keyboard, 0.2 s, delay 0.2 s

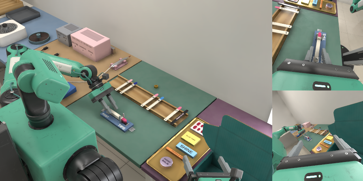R 190 788 610, -15 14 98, 97 22 12, 110. L -141 982 1069, 53 67 -52, -69 -2 -73, 30. Base. Camera 1030, -2 63 78, 100 3 0

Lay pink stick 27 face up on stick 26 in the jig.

L> d2 r16 q1
